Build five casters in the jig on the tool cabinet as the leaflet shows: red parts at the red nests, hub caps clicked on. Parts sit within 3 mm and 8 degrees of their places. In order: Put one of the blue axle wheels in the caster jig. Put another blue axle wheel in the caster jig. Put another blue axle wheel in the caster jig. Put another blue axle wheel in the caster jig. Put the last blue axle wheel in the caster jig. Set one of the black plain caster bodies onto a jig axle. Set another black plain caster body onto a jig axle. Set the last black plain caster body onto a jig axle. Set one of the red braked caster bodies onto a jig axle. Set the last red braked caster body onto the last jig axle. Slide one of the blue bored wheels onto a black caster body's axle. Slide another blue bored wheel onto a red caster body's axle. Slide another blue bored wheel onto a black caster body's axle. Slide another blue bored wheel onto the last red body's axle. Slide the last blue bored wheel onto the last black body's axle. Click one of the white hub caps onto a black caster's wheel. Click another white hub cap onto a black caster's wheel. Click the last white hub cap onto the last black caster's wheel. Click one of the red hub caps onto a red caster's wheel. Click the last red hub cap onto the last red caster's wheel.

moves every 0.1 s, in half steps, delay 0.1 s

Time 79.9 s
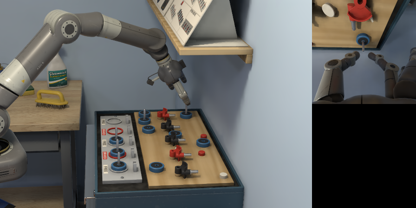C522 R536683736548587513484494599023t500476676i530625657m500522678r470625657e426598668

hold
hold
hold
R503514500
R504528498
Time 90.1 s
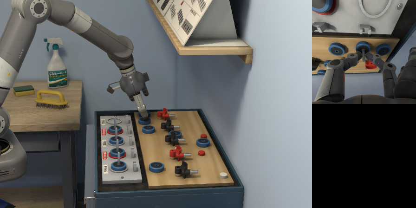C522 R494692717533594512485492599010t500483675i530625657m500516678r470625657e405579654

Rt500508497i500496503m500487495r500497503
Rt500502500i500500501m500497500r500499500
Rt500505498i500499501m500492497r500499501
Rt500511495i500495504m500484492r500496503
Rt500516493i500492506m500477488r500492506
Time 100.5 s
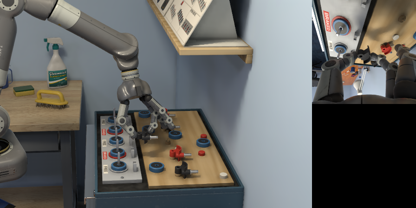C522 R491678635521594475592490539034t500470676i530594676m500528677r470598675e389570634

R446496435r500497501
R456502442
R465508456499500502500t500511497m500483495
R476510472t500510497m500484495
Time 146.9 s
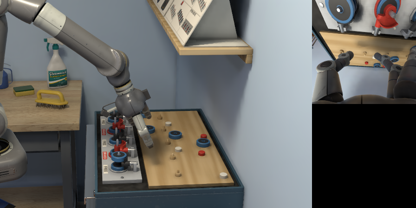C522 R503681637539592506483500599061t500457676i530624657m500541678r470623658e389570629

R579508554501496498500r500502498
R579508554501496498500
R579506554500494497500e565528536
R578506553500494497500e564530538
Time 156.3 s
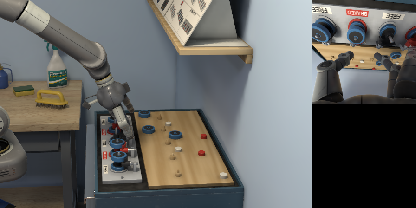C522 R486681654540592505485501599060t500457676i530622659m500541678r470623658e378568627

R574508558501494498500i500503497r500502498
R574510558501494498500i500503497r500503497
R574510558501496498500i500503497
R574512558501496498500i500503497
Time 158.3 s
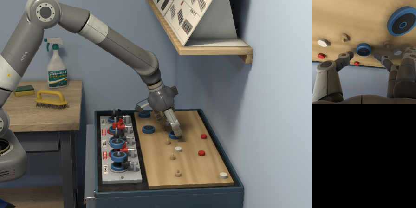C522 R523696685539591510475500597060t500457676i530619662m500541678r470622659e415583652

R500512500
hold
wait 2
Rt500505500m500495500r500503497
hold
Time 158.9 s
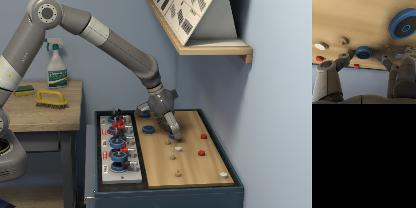C522 R523698685540591510475500597060t500457676i530619662m500541678r470622659e415583652

Rm500495500
Rt500505500m500495500
Rt500505499i500505496m500491498r500502498
Rt500503500i500506495m500497500r500504497
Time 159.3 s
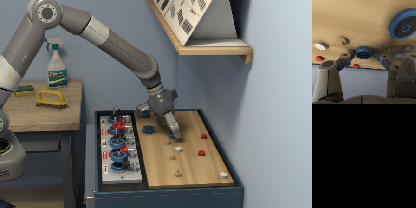C522 R523698685540591510475500597049t500463676i530619662m500535678r470621660e415583652

Rt500504499i500504496m500493498r500502498
Rt500507499i500498502m500490498r500498501
R500496500i500492507m500489497r500492506
R500488500m500491498
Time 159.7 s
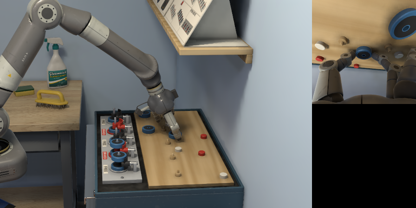C522 R523698685539591510475500597045t500464676i530621660m500532678r470621660e415583652

R492480497t500505499i500492506m500492498r500492506
R479472492500502500500t500504499i500494505m500494499r500492505
R461468488i500498501m500495499r500492505
R445464484500504500500t500503499i500502498m500496499r500492505
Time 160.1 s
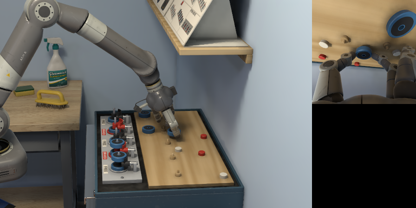C522 R520693684540591510475500597045t500464676i530610669m500532678r470611667e410580650

R428464479500506500500i500504497r500497502
R415464474499506502500t500502500i500500499r500501500
R404466471499506502500t500503500i500498501
R402468471499508502500t500504500m500494499r500501500
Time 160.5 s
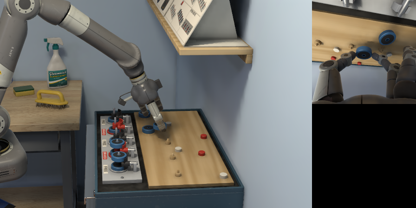C522 R504685679540591509479500598046t500464676i530612667m500533678r470608670e393572641

R404470471499508502500i500495503r500498501
R404470471500508503500t500504499
R410478473500506503500t500503499m500495499
R421490476499506502500t500502499i500501499m500496499r500502499
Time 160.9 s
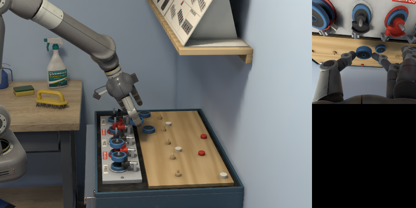C522 R483678672541591508484499599045t500464676i530607670m500533678r470606670e375568625

R440504483i500504497m500497500r500505497
R461510488498504503500i500507496m500498500r500506496
R478510493m500496500r500505496
R487508498i500503499m500495499r500502498
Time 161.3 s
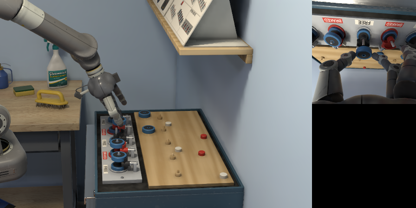C522 R471679669541591506487499599046t500464676i530612667m500533678r470611667e369568619

R494504498i500499500
Ri500499500m500496499
R498500499t500502500i500502499m500497499r500501500
Ri500502498r500502499
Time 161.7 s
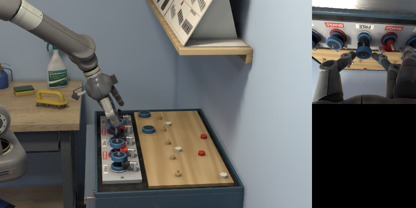C522 R470680668540591505487500599046t500464676i530613666m500533678r470613666e369568619

Ri500502499r500502499
Rr500502499
Rr500501499
Ri500499500
Rr500499501
R500502500
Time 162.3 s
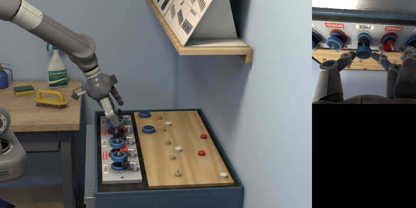C522 R470680668540591505487500599046t500464676i530614665m500533678r470615665e369568619

R503508500
R503514500
R501518498r500501499
R500520500
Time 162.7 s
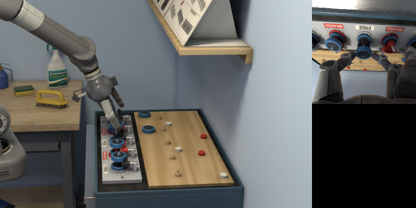C522 R470683668540592505487500599046t500464676i530614665m500533678r470614665e370568621

R500526500
R500526500r500499500
R500522500
R498512499
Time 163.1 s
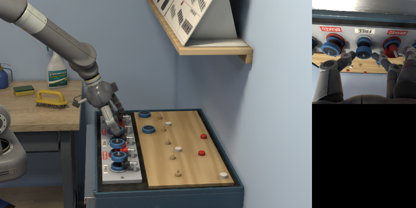C522 R470688668540592505488500599046t500464676i530614665m500533678r470614665e373568623

R500504500
hold
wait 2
Ri500500501
R501498498t500501500i500500501m500499500
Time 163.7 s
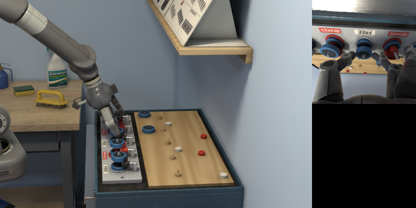C522 R470688668540591505487500599046t500464676i530614665m500533678r470614665e373568624

R501496498t500499500i500499500m500501500
R500492500t500498500i500500499m500502500
R500482500t500496500i500500499m500503500
R503472502t500495500i500502499m500505500
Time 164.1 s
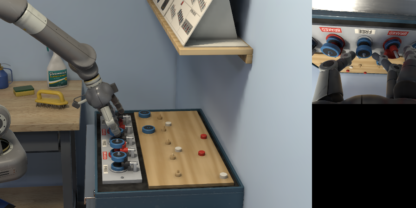C522 R470686668540591505487500599049t500462676i530614665m500535678r470614665e372568622

R514474515t500494500i500505496m500506500r500506496
R528482529t500496500i500507495m500505500r500508494
R546492545i500508494r500508494
R556500555r500506495
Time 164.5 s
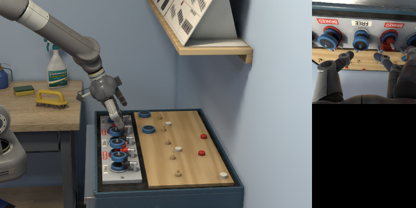C522 R476682674540591505487500599060t500458676i530621660m500540678r470621660e376568627

R558508559i500503497
R558512559501500498500i500501499
R558516559i500501499
R556522555
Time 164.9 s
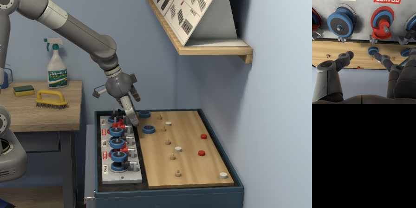C522 R489684687540592505488500599060t500457676i530624657m500541678r470624658e388571640

R548526546
R538524536
R525516524
R515512514
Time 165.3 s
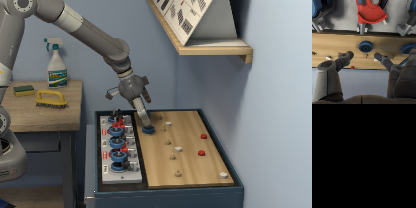C522 R497690696540592505488500599060t500457676i530625657m500541678r470624657e397575649

R505506506
hold
hold
hold
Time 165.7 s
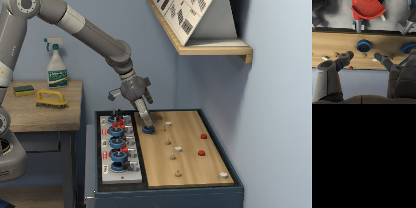C522 R498690696540591505488500599060t500457676i530625657m500541678r470624657e398575650

hold
R500512500
R502524501498500499500
R502532501
R500528500
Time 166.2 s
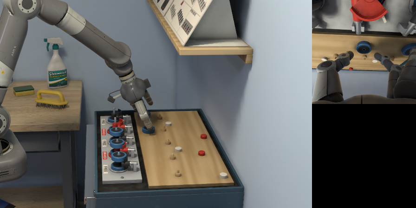C522 R498694697541591505487500599060t500457676i530625657m500541678r470624657e399576652

R500520497
R498512499
R500506500
R500502500
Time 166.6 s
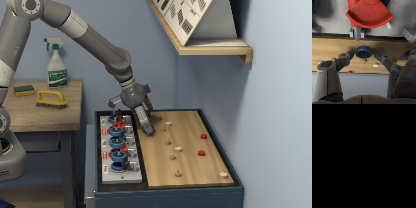C522 R498698697541591505488500599060t500457676i530625657m500541678r470624657e400577653

hold
hold
Rt500505500m500495500
hold
R500496500m500495500
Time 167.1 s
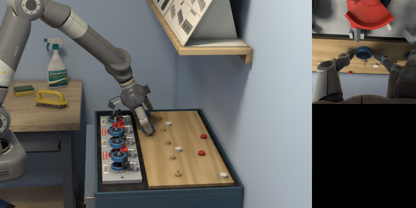C522 R498698696541591505488500599055t500459676i530625657m500538678r470624657e400577653

R500488500t500505500m500495500
R496478499t500509498i500497502m500487497r500498502
R488472499t500517495i500493506m500474492r500493506
R478466499t500504499i500501500m500495499r500501500
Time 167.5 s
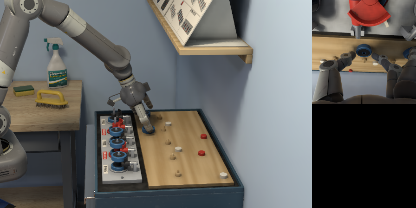C522 R497694696541591505488500599034t500468674i530622659m500525676r470622659e398576651

R470454497t500497501m500508502
R456450495
R439454492m500509502
R428460493t500497501r500501499
